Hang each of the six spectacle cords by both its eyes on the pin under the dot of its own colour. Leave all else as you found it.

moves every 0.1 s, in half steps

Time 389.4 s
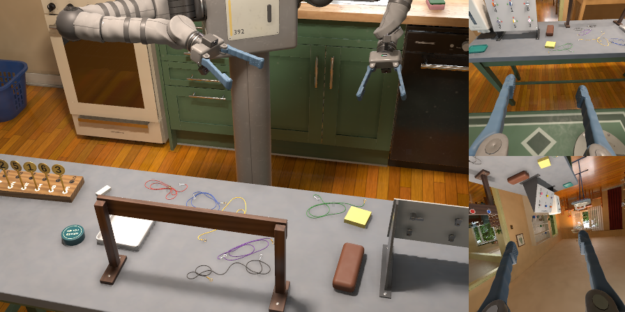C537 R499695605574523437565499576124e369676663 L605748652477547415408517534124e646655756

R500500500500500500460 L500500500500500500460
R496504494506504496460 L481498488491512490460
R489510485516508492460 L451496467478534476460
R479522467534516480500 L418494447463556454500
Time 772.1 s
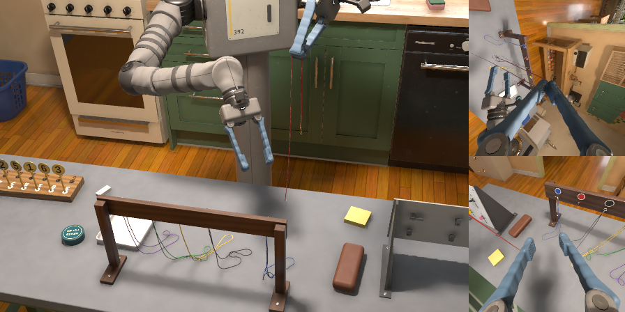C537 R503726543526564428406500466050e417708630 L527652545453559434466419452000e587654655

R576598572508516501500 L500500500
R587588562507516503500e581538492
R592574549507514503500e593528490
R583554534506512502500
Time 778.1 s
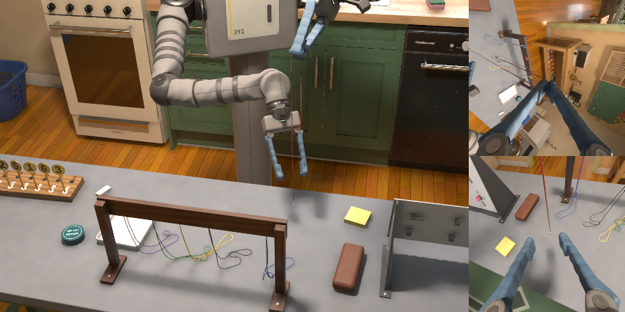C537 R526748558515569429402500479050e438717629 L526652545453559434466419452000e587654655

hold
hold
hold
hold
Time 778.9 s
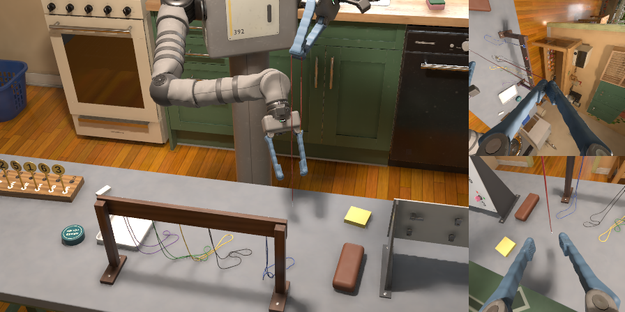C537 R526748558515569429402500479050e438717629 L526652545453559434466419452000e587654655

hold
hold
hold
hold
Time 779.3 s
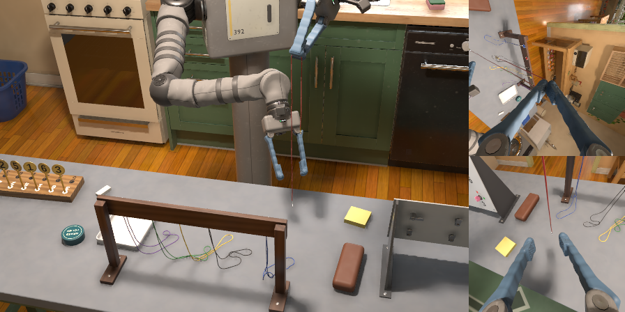C537 R526748558515569429402500479050e438717629 L526652545453559434466419452000e587654655

hold
hold
hold
hold
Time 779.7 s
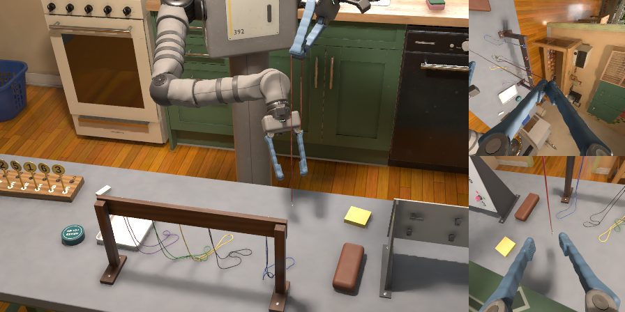C537 R526748558515569429402500479050e438717629 L526652545453559434466419452000e587654655

hold
hold
hold
hold
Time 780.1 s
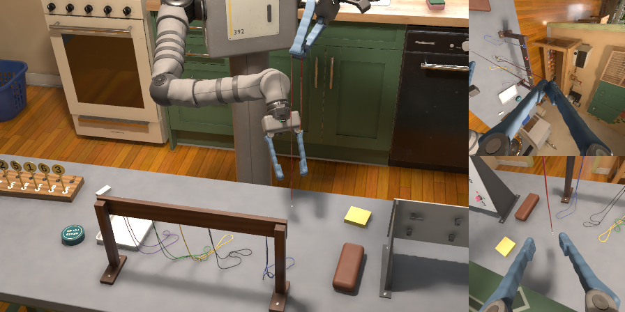C537 R526748558515569429402500479050e438717629 L526652545453559434466419452000e587654655

hold
hold
hold
hold
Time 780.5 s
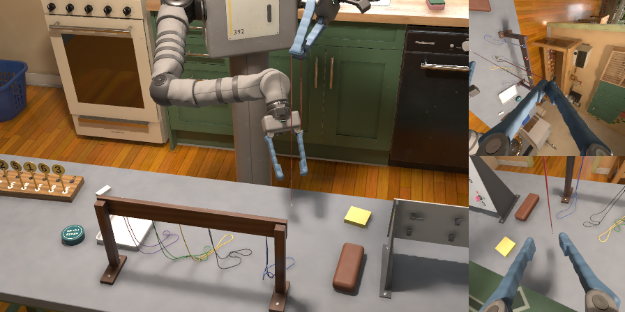C537 R526748558515569429402500479050e438717629 L526652545453559434466419452000e587654655

hold
hold
hold
hold
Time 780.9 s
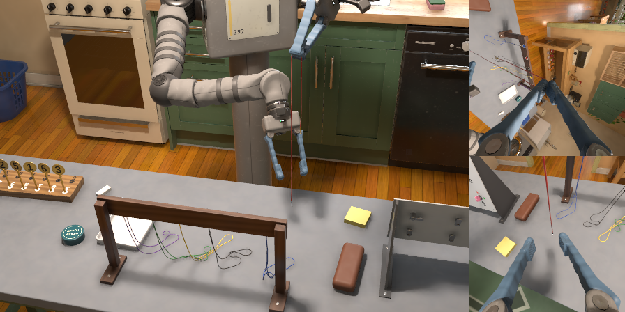C537 R526748558515569429402500479050e438717629 L526652545453559434466419452000e587654655

hold
hold
hold
hold
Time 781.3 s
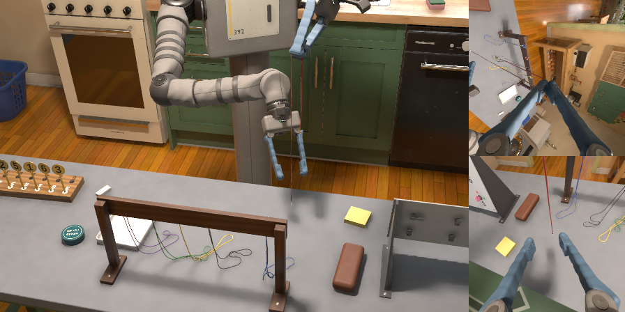C537 R526748558515569429402500479050e438717629 L526652545453559434466419452000e587654655

hold
hold
hold
hold
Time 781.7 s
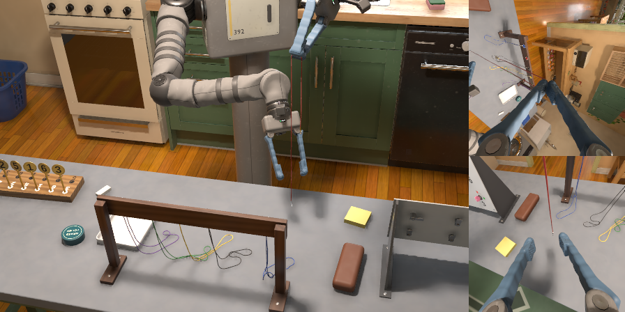C537 R526748558515569429402500479050e438717629 L526652545453559434466419452000e587654655

hold
hold
hold
hold
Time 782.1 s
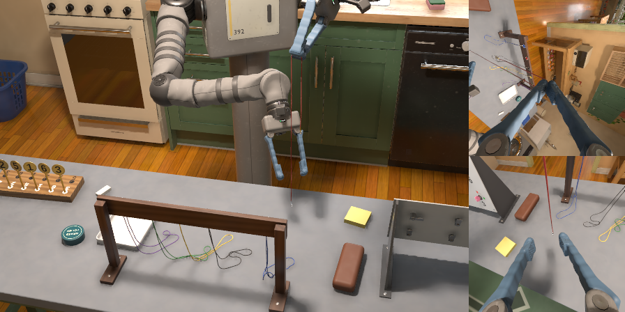C537 R526748558515569429402500479050e438717629 L526652545453559434466419452000e587654655

hold
hold
hold
hold
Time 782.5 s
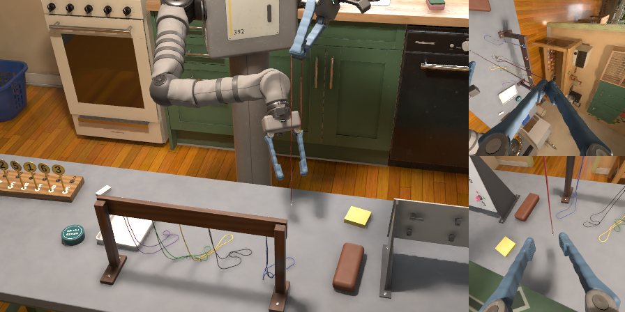C537 R526748558515569429402500479050e438717629 L526652545453559434466419452000e587654655

hold
hold
hold
hold
hold
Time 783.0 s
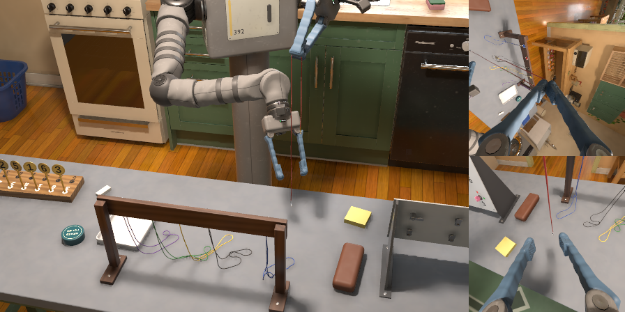C537 R526748558515569429402500479050e438717629 L526652545453559434466419452000e587654655

hold
hold
hold
hold
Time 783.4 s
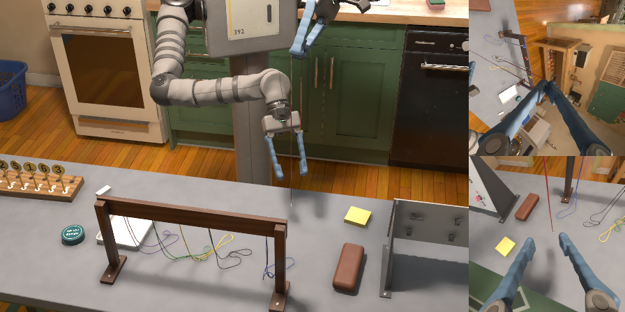C537 R526748558515569429402500479050e438717629 L526652545453559434466419452000e587654655

hold
hold
hold
hold
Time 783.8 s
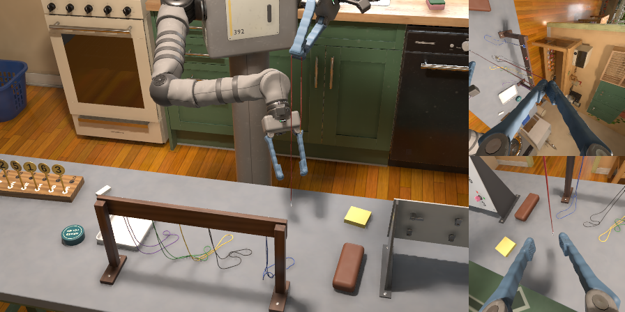C537 R526748558515569429402500479050e438717629 L526652545453559434466419452000e587654655

hold
hold
hold
hold
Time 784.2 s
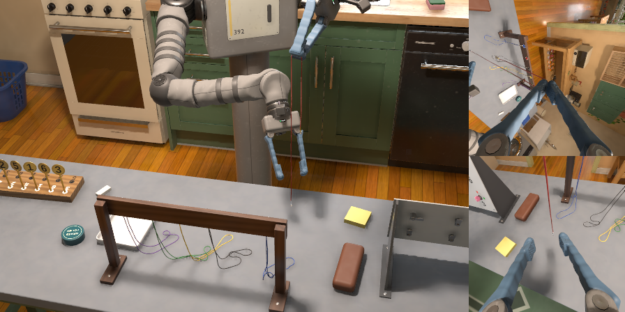C537 R526748558515569429402500479050e438717629 L526652545453559434466419452000e587654655

hold
hold
hold
hold
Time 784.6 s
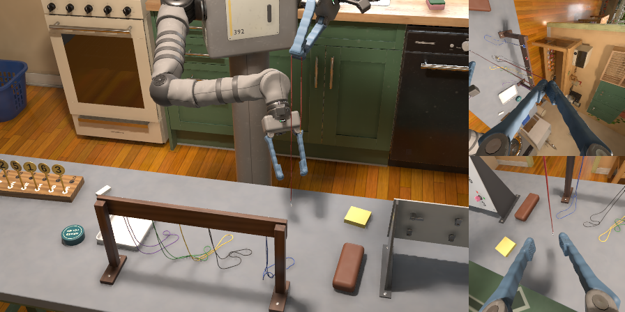C537 R526748558515569429402500479050e438717629 L526652545453559434466419452000e587654655

hold
hold
hold
hold
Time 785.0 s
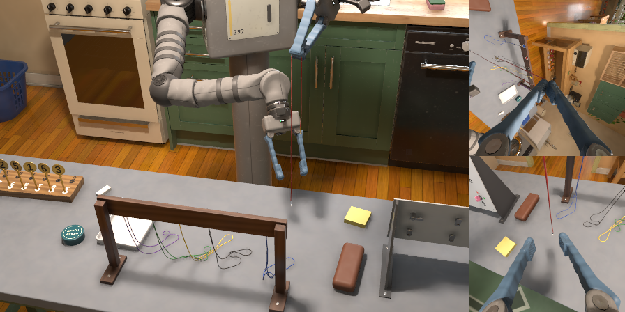C537 R526748558515569429402500479050e438717629 L526652545453559434466419452000e587654655

hold
hold
hold
hold
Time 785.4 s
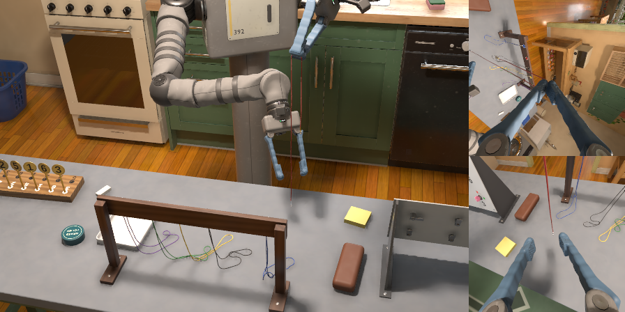C537 R526748558515569429402500479050e438717629 L526652545453559434466419452000e587654655

hold
hold
hold
hold
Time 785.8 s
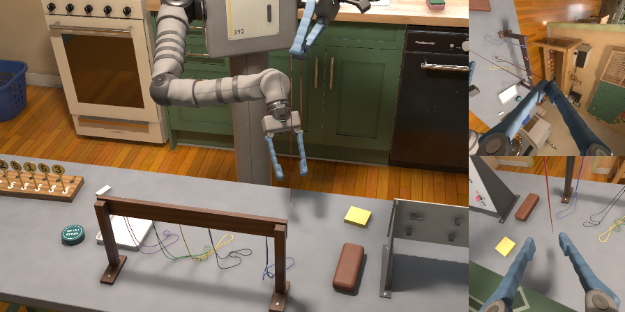C537 R526748558515569429402500479050e438717629 L526652545453559434466419452000e587654655

hold
hold
hold
hold
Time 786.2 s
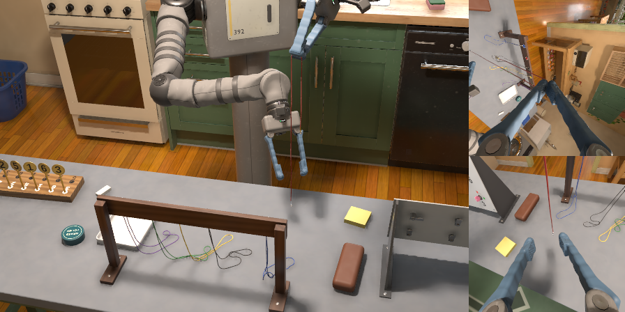C537 R526748558515569429402500479050e438717629 L526652545453559434466419452000e587654655

hold
hold
hold
hold
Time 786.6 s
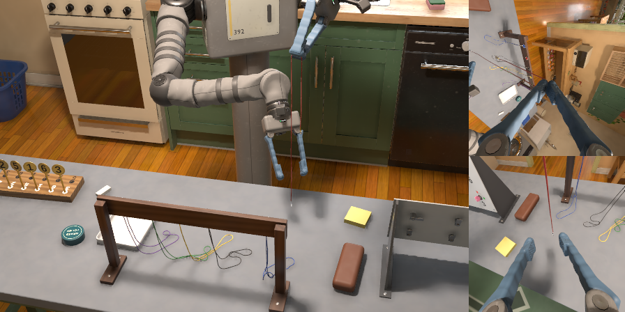C537 R526748558515569429402500479050e438717629 L526652545453559434466419452000e587654655

hold
hold
hold
hold
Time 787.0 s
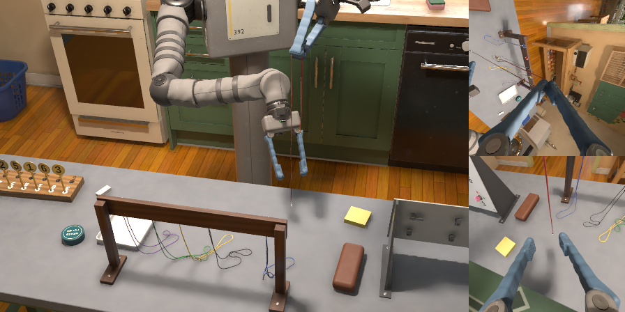C537 R526748558515569429402500479050e438717629 L526652545453559434466419452000e587654655

hold
hold
hold
hold
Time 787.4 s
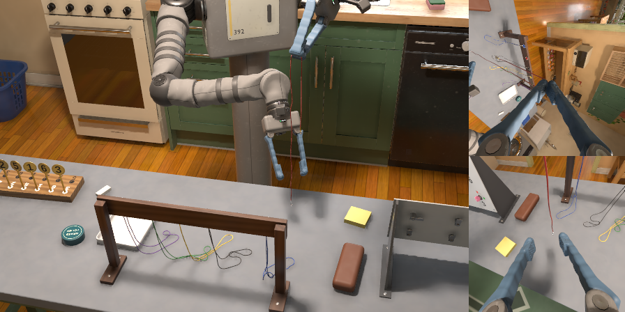C537 R526748558515569429402500479050e438717629 L526652545453559434466419452000e587654655

hold
hold
hold
hold
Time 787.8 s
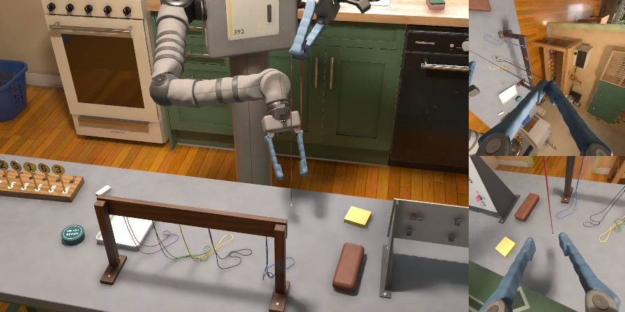C537 R526748558515569429402500479050e438717629 L526652545453559434466419452000e587654655

hold
hold
hold
hold
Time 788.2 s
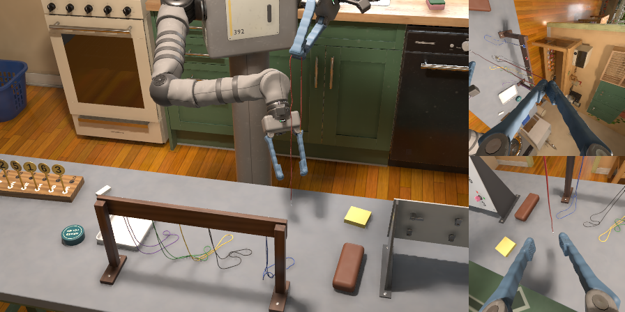C537 R526748558515569429402500479050e438717629 L526652545453559434466419452000e587654655

hold
hold
hold
hold
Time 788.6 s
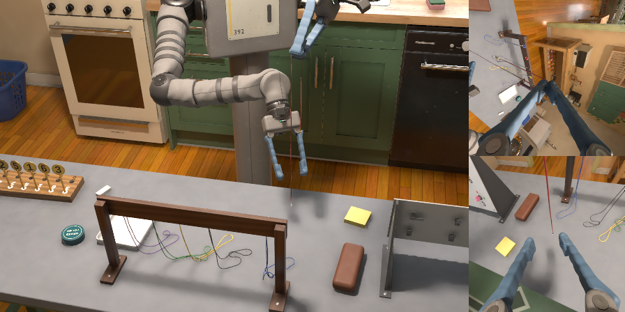C537 R526748558515569429402500479050e438717629 L526652545453559434466419452000e587654655

hold
hold
hold
hold
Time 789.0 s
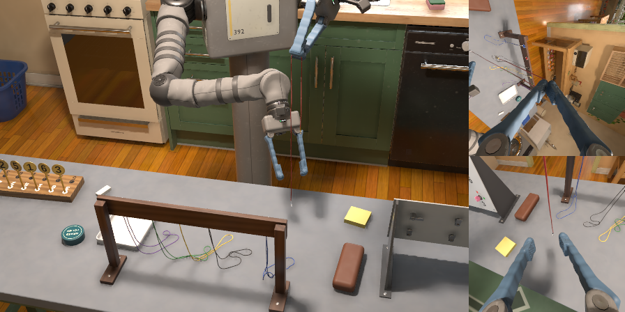C537 R526748558515569429402500479050e438717629 L526652545453559434466419452000e587654655

hold
hold
R500504494500504500480 L500500500500494500500
R501510487500512500500 L500500500500486500500
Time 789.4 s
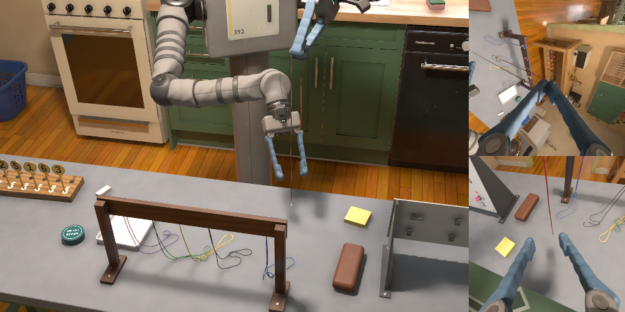C537 R526748558515569429402500480050e438717629 L526652545454559434466419452000e588654655

R502522475500522500500 L499500502500472500500e510476513
R503532467500532500500 L499500502500460500500
R499540456500540500500 L499498502500452500500
R497542455500544500500 L501500503500448500500
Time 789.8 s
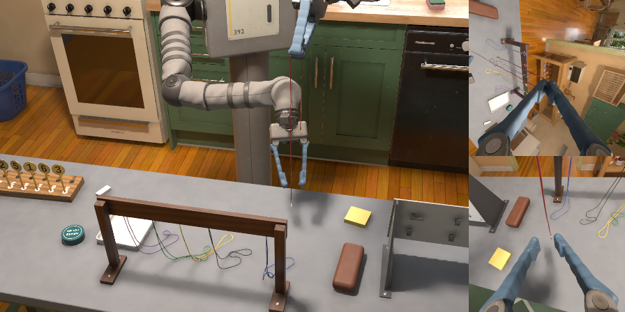C537 R526754552501570428400500498030e446718629 L526652545470559425478419445000e588649657

R490544455500544500500 L501500503500446500500
R489542459498542499500 L500500504500444500500
R488534465497534501500 L500498504500444500500
R491524475497526501500 L500498504500444500500
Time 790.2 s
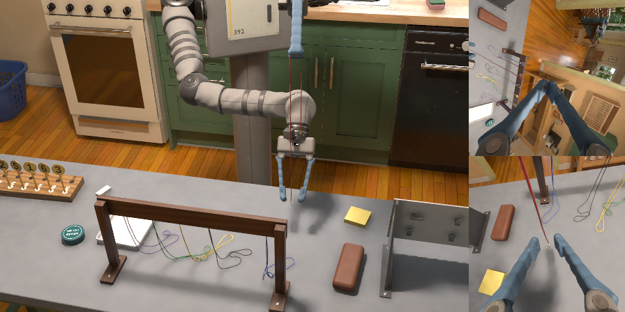C537 R524760545485569430402500520030e459719631 L526652546494559419496419441000e582642659

R493512486 L500498506500444500500
R496506494 L500498506501448498500e412470505
L500500506499458497500
L500498504499468497500
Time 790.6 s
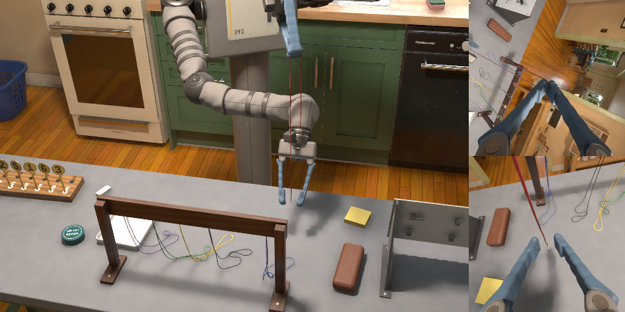C537 R524761544482569430403500525030e463719631 L526652547516559421512419442000e569638660

L501500503500480500500
hold
hold
hold
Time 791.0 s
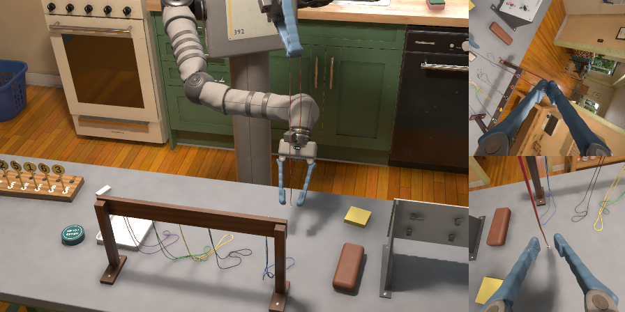C537 R524761544482569430403500525030e463719631 L526652547521559422516419443000e564637660

hold
hold
hold
hold
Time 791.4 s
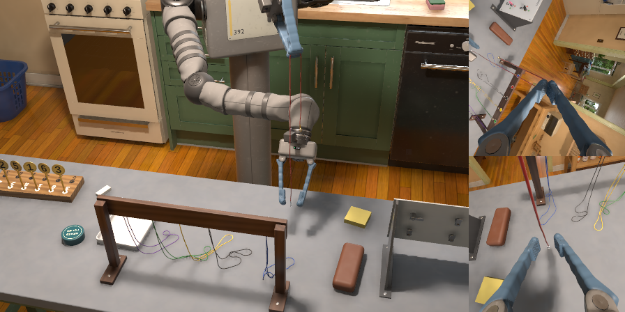C537 R524762544482569430403500525030e463719631 L526652547521559422515419443000e564637660

hold
hold
hold
hold
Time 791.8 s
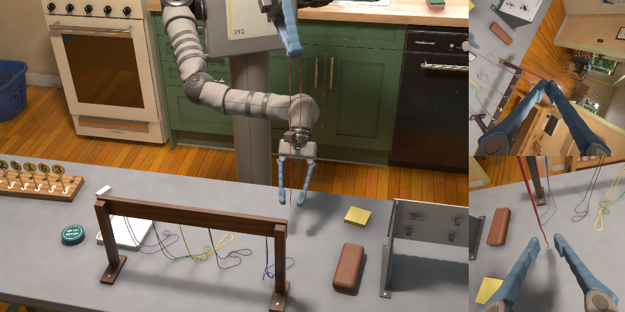C537 R524762544482569430403500525030e463719631 L526652547521559422515419443000e564637660

hold
hold
hold
hold
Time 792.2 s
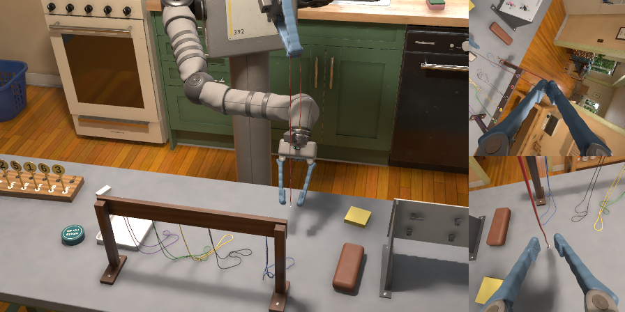C537 R524762544482569430403500525030e463719631 L526652547521559422515419443000e564637660

hold
hold
hold
hold
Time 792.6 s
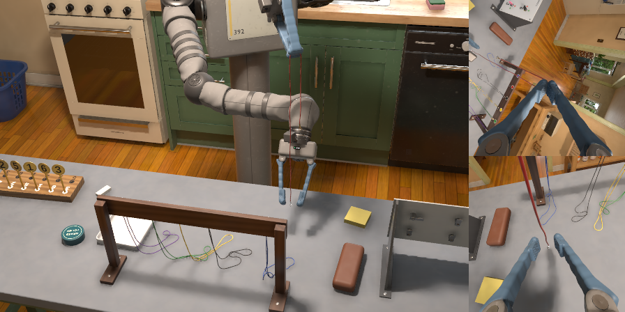C537 R524761544482569430403500525030e463719631 L526652547521559422515419443000e564637660

hold
hold
hold
hold
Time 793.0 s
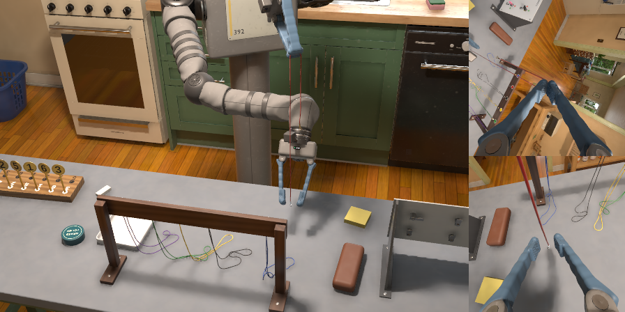C537 R524762544482569430403500525030e463719631 L526652547521559422515419443000e564637660

hold
hold
hold
hold
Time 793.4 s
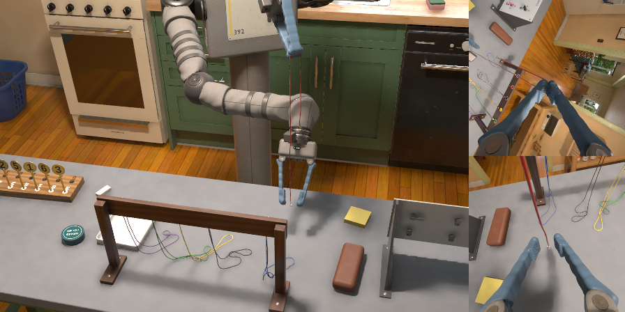C537 R524762544482569430403500525030e463719631 L526652547521559422515419443000e564637660

hold
hold
hold
hold
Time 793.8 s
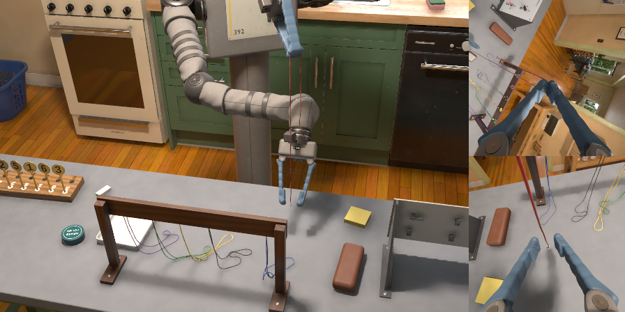C537 R524761544482569430403500525030e463719631 L526652547521559422515419443000e564637660

hold
hold
hold
hold
